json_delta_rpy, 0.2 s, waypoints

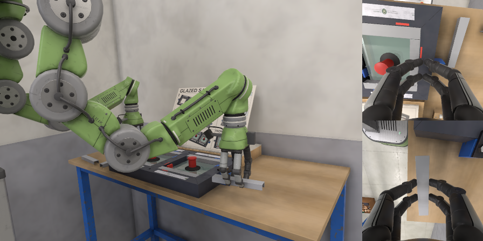R 396 -379 74, 0 0 -100, 99 14 0, 19, tips 19 -16 146, 18 18 146, -18 18 146, -18 -16 146. L 490 163 83, 0 0 -100, -6 100 0, 0, tips 19 9 146, 18 -7 145, -18 -7 145, -18 8 145. Base. Camera -189 -697 351, 75 64 -16, 64 -76 -7

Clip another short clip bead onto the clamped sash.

{"right": {"position": {"x": 16.3, "y": 24.9, "z": 11.5}, "rotation": {"roll": -0.6, "pitch": 0.1, "yaw": 13.8}, "grip": 0.03, "thumb": {"thumb_x": 0.0, "thumb_y": 12.3, "thumb_z": -5.1}, "index": {"index_x": 0.0, "index_y": -18.6, "index_z": -7.4}, "middle": {"middle_x": 0.0, "middle_y": -18.7, "middle_z": -7.6}, "ring": {"ring_x": 0.0, "ring_y": 19.4, "ring_z": -7.6}}, "left": {"position": {"x": -14.3, "y": 37.3, "z": 3.2}, "rotation": {"roll": 0.1, "pitch": 0.1, "yaw": 13.5}, "grip": 0.25, "thumb": {"thumb_x": 0.0, "thumb_y": 14.1, "thumb_z": 0.7}, "index": {"index_x": 0.0, "index_y": -16.5, "index_z": 1.2}, "middle": {"middle_x": 0.0, "middle_y": -16.7, "middle_z": 1.4}, "ring": {"ring_x": 0.0, "ring_y": 16.7, "ring_z": 1.4}}}
